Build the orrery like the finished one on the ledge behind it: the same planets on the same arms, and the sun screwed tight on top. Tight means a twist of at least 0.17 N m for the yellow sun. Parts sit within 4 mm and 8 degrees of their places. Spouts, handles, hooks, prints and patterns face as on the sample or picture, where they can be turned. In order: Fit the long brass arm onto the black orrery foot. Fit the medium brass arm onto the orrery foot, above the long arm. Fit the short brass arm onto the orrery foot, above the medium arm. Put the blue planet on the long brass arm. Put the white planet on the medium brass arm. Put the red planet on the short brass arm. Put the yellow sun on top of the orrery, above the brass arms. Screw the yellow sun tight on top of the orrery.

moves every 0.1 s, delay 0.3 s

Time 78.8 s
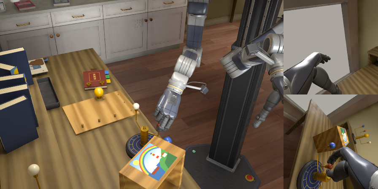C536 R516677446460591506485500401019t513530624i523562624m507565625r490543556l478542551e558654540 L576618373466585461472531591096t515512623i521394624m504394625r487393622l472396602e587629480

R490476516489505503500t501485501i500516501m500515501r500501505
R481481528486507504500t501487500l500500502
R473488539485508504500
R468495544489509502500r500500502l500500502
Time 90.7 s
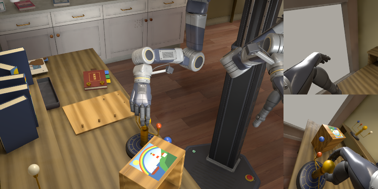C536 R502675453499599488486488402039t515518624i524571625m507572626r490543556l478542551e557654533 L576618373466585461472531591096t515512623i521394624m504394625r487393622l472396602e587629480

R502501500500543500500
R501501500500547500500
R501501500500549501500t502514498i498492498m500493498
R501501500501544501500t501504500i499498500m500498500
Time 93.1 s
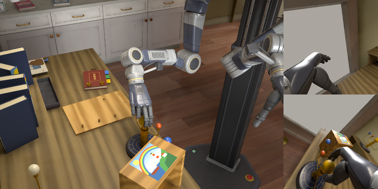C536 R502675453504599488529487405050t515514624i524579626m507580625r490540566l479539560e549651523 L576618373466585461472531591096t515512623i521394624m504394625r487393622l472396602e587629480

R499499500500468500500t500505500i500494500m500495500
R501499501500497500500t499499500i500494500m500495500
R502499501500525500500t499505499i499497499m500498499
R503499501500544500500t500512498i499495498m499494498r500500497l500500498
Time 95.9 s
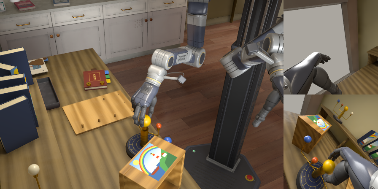C536 R502676453494599490450489414050t515514624i524578625m506579625r491540561l479539556e559654540 L576618373466585461472531591096t515512623i521394624m504394625r487393622l472396602e587629480

R500499500499444500500
R500499500500442500500r500500501
R500498500500446500500t500505500i500495500m500495500
R500498501500455500500t499500500
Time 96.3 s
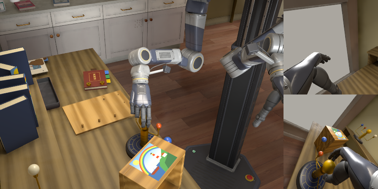C536 R502676453502599488515488402049t515514624i524578625m506579625r490540565l478539559e552652526 L576618373466585461472531591096t515512623i521394624m504394625r487393622l472396602e587629480

R501499501501467500500i500495500m500495500
R501499501500484500500i500495500m500495500
R501499501500496500500t500507499i499498499m500498499
Rt501514498i499495499m500496498r500500497l501501498
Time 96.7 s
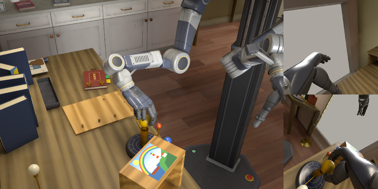C536 R501676453511599493583487446044t515516624i524574625m506575625r490540566l478539559e531642509 L576618373466585461473531591096t515512623i521394624m504394625r487393622l472396602e587629480

Rt502520496i499492498m500493497
Rt501518497m500492498r500500497l501500497
R502499500500501500500t501518497i499490499m500491498r500500497l500500498
R502499500500512501500r500500497l500500498
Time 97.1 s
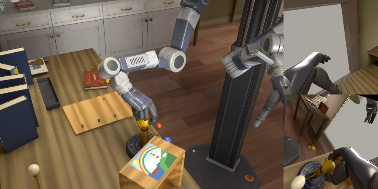C536 R501676453511599494587487453040t515517624i524573625m506573625r490540565l479539559e530641509 L576618373466585461473531591096t515512623i521394624m504394625r487393622l472396602e587629481

R502500501500526501500r500500497l500500498
R502500501500540500500i499491498r500500497l501501498e535519519
R502501501500551500500
R502501501500557500500r500501497l500501498
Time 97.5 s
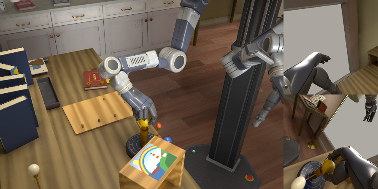C536 R501676453510599493581488442039t515518624i524572626m507572625r490540561l479540555e535644512 L576618373466585461473531591096t515512623i521394624m504394625r487393622l472396602e587629481

R502501501500558500500
R502501501500552500500
R502501500500546501500t503519496r499501499l500501498
R502501500500542501500
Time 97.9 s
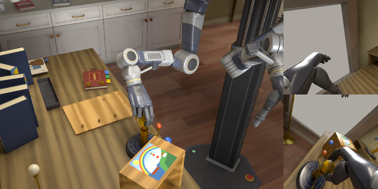C536 R502676453504599488528488405038t514518624i524571625m507572625r490541558l479541553e550651522 L576618373466585461472531591096t515512623i521394624m504394625r487393622l472396602e587629481

R502501500500541500500
R502501500500541500500r500502499
R502500499500542501500
R502500499500546501500
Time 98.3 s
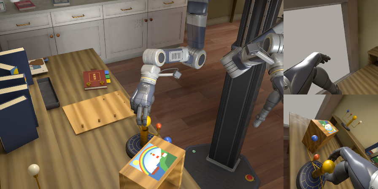C536 R502676453495599489458488410038t514518624i524572625m507572625r490542556l478542551e559654539 L576618373466585461472531591096t515512623i521394624m504394625r487393622l472396602e587629480

R501500499500548501500t502515498i499493499m499493498
R501499499500536501500t501506499i499497499m500497499
R501499500501521500500t500499500i500501500m500501500
R501500500501513500500t500498500i500502500m500502500
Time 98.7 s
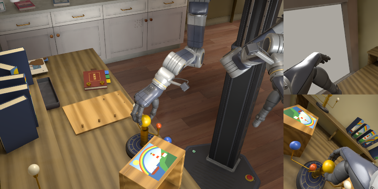C536 R502676453489599495409488462038t514518624i524572625m507572625r490543556l478542551e559654534 L576618373466585461472531591096t515512623i521394624m504394625r487393622l472396602e587629480

R501500500500511500500t500497500i500503500m500503500
R501499500500511500500t501497500i500504500m500504500
R501499501501509500500i500505500m500505500r500498503l500499501
R501499501500494500500t501499500r500499503l501498505
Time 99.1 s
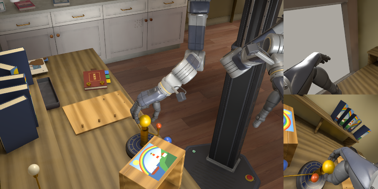C536 R502676453487599499401487493043t514516624i524573625m506574625r490543556l478542551e559653526 L576618373466585461472531591096t515512623i521394624m504394625r487393622l472396602e587629480

R501500501500476500500r500498506l500498504
R500500502500461500500t500501500r500499503l500499506
R500500502500453500500r500497504
R500499502499460500500r500498503l501499504
